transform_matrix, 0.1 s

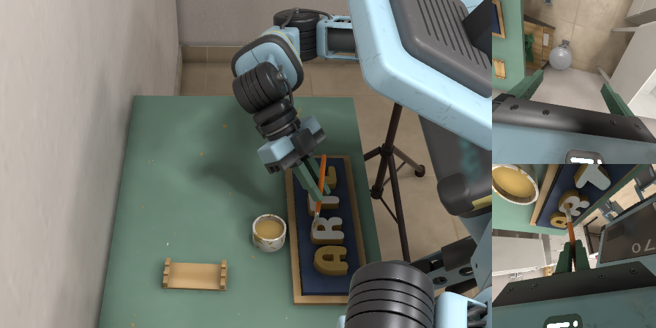R 364 -3 132, -51 51 -69, -72 -70 1, 9. L 395 478 330, 0 0 -100, 0 100 0, 110. Base. Camera 525 749 1016, -3 -68 -73, -100 2 2
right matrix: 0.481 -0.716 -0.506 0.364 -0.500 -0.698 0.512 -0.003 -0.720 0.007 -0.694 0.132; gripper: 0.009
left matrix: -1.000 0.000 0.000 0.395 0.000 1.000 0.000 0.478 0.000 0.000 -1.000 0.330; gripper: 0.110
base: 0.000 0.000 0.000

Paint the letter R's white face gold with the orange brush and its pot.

right matrix: 0.480 -0.716 -0.507 0.359 -0.502 -0.698 0.511 -0.004 -0.720 0.009 -0.694 0.134; gripper: 0.000
left matrix: -1.000 0.000 0.000 0.395 0.000 1.000 0.000 0.477 0.000 0.000 -1.000 0.330
